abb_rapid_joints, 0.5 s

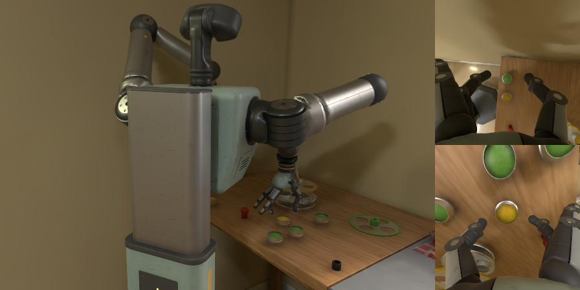R joints 109 36 -125 130 -62 -3 48, 383 -171 68, 0 1 -100, -65 76 1, 76, tips 0 -47 145, 23 98 133, 0 46 147, -23 102 129. L joints 148 21 -138 122 -73 18 -40, 498 277 299, 24 44 -87, 87 -49 0, 59, tips 0 40 145, 23 -101 131, 0 -38 147, -23 -102 129. Torso joints 719. Base. Camera -836 -468 582, 88 41 -22, 42 -91 1
T_ROB_R: MoveAbsJ [108.9,36.4,-125.3,130.5,-61.7,-3.1,47.7], vmax, fine, tool0;
T_ROB_R: g_MoveTo 75.6;
T_ROB_R: Set_thumb [0.0,-47.4,145.0];
T_ROB_R: Set_index [23.0,97.7,133.4];
T_ROB_R: Set_middle [0.0,45.9,146.6];
T_ROB_R: Set_ring [-23.0,102.2,129.2];
T_ROB_L: MoveAbsJ [148.2,21.4,-138.0,122.2,-73.0,17.9,-40.2], vmax, fine, tool0;
T_ROB_L: g_MoveTo 59.4;
T_ROB_L: Set_thumb [0.0,39.6,144.8];
T_ROB_L: Set_index [23.0,-100.6,131.0];
T_ROB_L: Set_middle [0.0,-37.5,146.8];
T_ROB_L: Set_ring [-23.0,-102.5,129.0];
Set_torso [719.2];
Set_base [0.0,0.0,0.0];

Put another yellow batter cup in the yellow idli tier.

T_ROB_R: MoveAbsJ [108.8,36.3,-125.2,130.2,-61.6,-3.0,47.5], vmax, fine, tool0;
T_ROB_R: g_MoveTo 76.0;
T_ROB_R: Set_thumb [0.0,-47.8,144.9];
T_ROB_R: Set_index [23.0,102.4,128.7];
T_ROB_R: Set_middle [0.0,46.3,146.6];
T_ROB_R: Set_ring [-23.0,102.1,129.5];
T_ROB_L: g_MoveTo 59.7;
T_ROB_L: Set_thumb [0.0,39.6,145.6];
T_ROB_L: Set_index [23.0,-103.6,128.0];
T_ROB_L: Set_middle [0.0,-37.9,146.8];
T_ROB_L: Set_ring [-23.0,-102.1,129.4];
Set_base [0.0,-0.1,0.0];
